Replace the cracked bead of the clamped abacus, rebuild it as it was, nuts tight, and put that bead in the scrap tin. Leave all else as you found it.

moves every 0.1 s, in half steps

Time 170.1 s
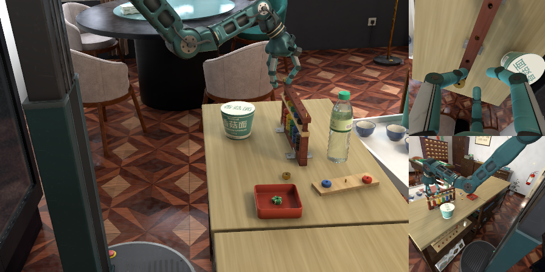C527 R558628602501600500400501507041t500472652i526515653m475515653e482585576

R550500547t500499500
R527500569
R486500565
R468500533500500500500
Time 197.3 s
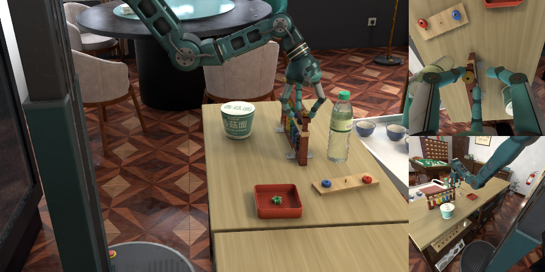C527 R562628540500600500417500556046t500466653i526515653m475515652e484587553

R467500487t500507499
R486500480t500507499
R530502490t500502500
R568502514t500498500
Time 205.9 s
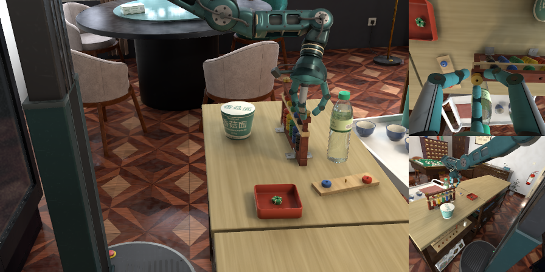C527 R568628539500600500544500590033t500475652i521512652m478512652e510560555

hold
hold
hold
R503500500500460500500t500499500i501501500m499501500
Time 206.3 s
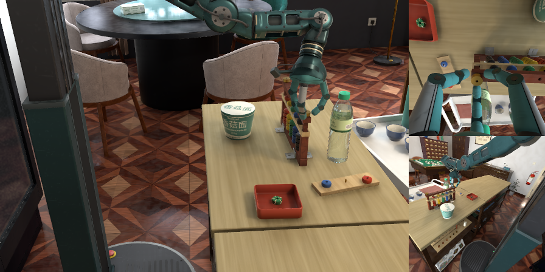C527 R567628539500600500544500590033t500475652i521512652m478512652e509561555

R501500501501418501500
R497502500500394500500
R497498500500396500500
R497500497499430499500
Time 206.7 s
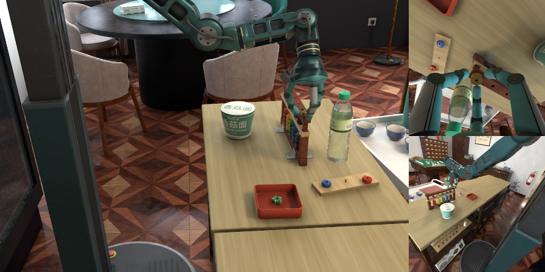C527 R567628539500600500480500598035t500474652i522513652m477513652e498575556

R500500497499472499500
hold
R501500501
Rt500502500i499499500m501499500
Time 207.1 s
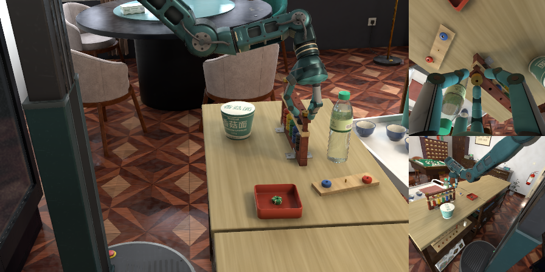C527 R568628539500600500468500595035t500474652i522513652m477513652e496577556

Rt500508500i494496500m506497500
Rt500511500i490494500m509495500
Rt500504500i497498500m503498500
Rt500509495i489494494m511494494
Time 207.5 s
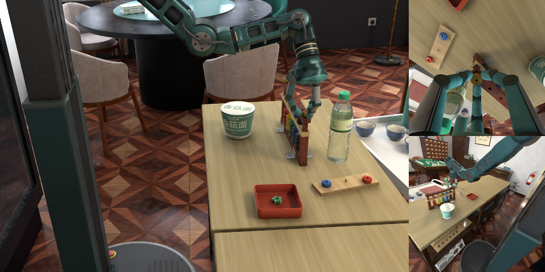C527 R567628539500600500468500595021t500481653i516509653m483510653e496577556

Rt500518490i479488486m522487486
R500500500500502500500t500521487i475486482m526485482
R499498501500526500500t500517491i480488487m522487487
R499498501500554500500t500519490i477487485m524486484
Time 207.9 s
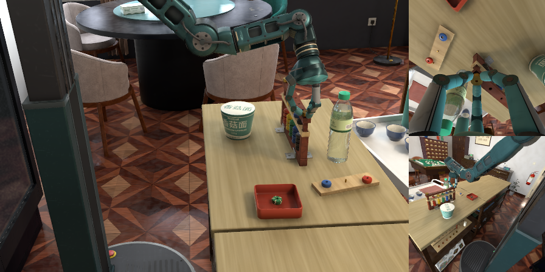C527 R567628539500600500474500597017t500483651i514508650m484509651e497576556

R501498501500570500500t500522487i475486482m527484480
R503498500500574500500t500523486i475485481m529483478
R501498499500574500500m529483479
R500498500500570500500t500523487m528484480
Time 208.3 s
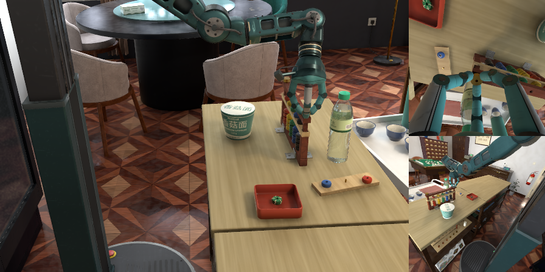C527 R567628539500600500524500597017t500483651i514508650m485509651e505567556

R500498500500548500500
hold
R501498496
hold
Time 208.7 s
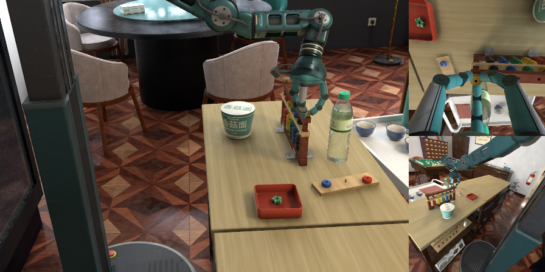C527 R567628540500600500543500590017t500483651i513507650m484509651e509561556

hold
Rt500519490i480488487m524485484
Rt500507497i492495496m510494495
Rt500499500i501500500m500500501
Rt500499500m499500500
Rt500498499i501500499m499501499
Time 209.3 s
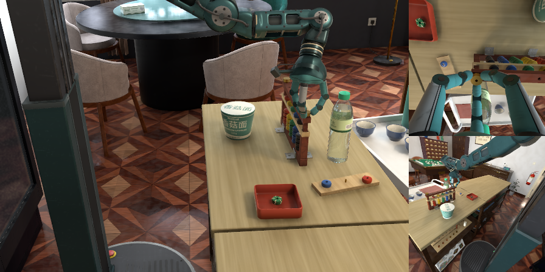C527 R567628539500600500544500590021t500481652i515509651m482510652e510561555

Rt500498500i500500499m499501499
Rt500495500i504502499m496502499
Rt500489501i511507501m490506501
Rt500487501i515509501m490506501
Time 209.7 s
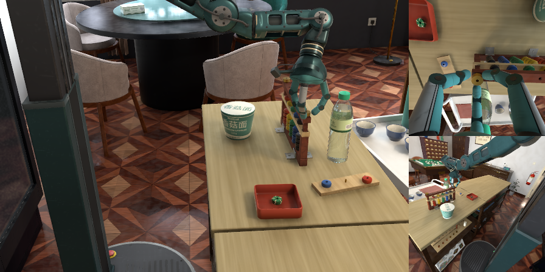C527 R567628539500600500544500590032t500475652i520512651m478513651e510561555

Ri510506502
Rt500495500
Rt500498500
R499498501
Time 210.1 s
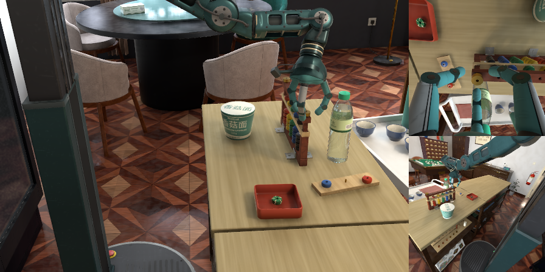C527 R567628539500600500544500590052t500466652i530517653m471517652e510561555

R501480501
R500458500m499500500
R496450490500494500500
R489456480501486501500
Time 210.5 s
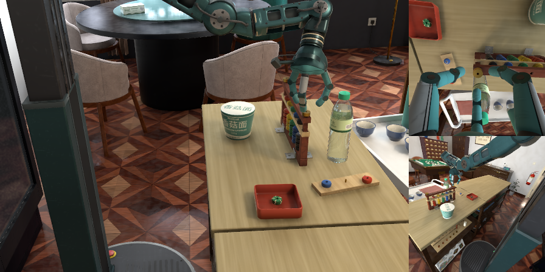C527 R567620538500600500541500591052t500465652i530517653m470517652e508563555

R487472473500474500500
R489488472500466500500
R486500469499462501500
R483500466500460500500
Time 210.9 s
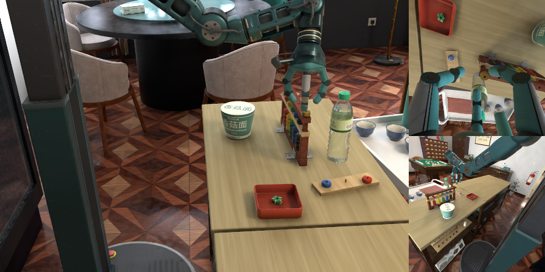C527 R564617532500600500518500598053t500465652i530517653m470517652e503569553

R482500465500460500500
R483500463500462500500
R484500465500462500500
R483500463500462500500
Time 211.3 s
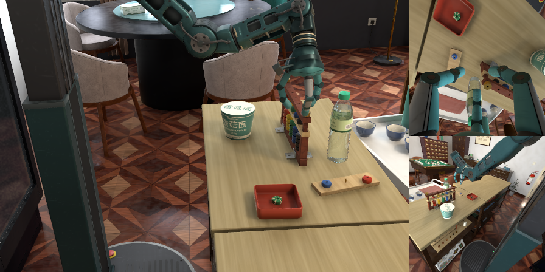C527 R561617524500600500490500599053t500465652i530517653m470517652e496576549

R484500465500462500500
R484500468500464500500
R490500479499476499500
hold
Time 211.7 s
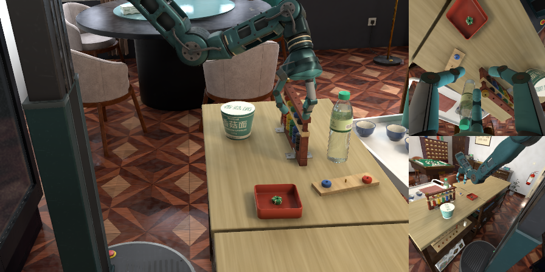C527 R558617519500600500469500595053t500465652i530517653m470517652e491581546

hold
hold
hold
hold
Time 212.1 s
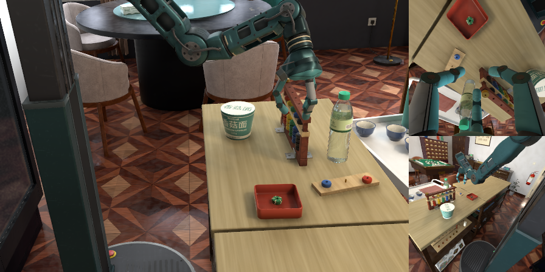C527 R558617519500600500469500595053t500465652i530517653m470517652e491581546

hold
hold
hold
hold
